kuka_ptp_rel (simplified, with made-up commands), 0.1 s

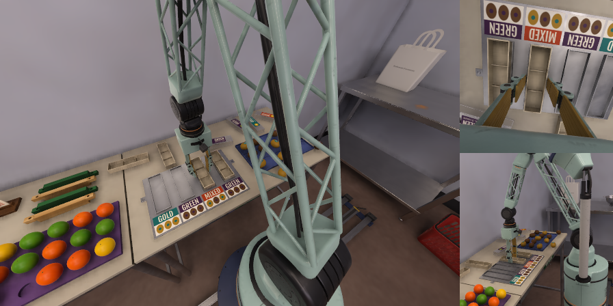R joints -7 23 138 0 19 8, 518 62 901, 0 0 -100, 1 100 0, 61. Torso joints 63. Base. Head -30 46. Camera 50 170 1493, 60 -35 -72, -50 -87 0

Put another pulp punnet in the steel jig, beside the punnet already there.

GRIP(66.3)
